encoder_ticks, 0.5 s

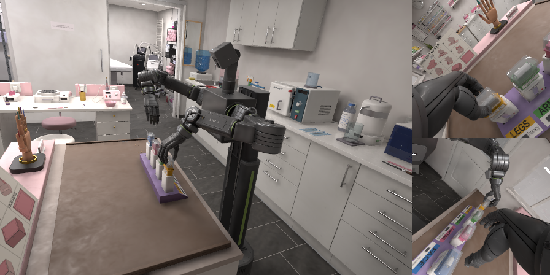R joints 109 41 -91 111 122 -61 -25, 418 -33 1102, -1 0 -100, -3 100 0, 70, tips 12 -2 104, 18 80 105, 4 80 105, -10 80 103, -24 81 89. L joints 114 74 -109 142 63 -73 70, 417 227 1017, 0 0 -100, -100 4 0, 24, tips 12 -20 105, 18 -57 105, 3 -57 105, -11 -56 102, -23 -54 92. Torso joints 706. Base. Camera 681 1060 1452, -42 -84 -35, -90 41 10
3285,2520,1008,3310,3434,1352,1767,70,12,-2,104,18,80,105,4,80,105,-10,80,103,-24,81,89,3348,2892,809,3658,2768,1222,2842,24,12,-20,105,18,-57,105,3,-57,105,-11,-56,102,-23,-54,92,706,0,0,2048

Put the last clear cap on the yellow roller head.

3285,2520,1008,3310,3433,1352,1767,70,12,-2,104,18,81,105,4,80,105,-10,80,103,-24,81,90,3329,2892,800,3662,2740,1232,2853,10,12,-38,100,18,-48,103,3,-53,104,-10,-53,101,-23,-55,92,706,0,0,2048
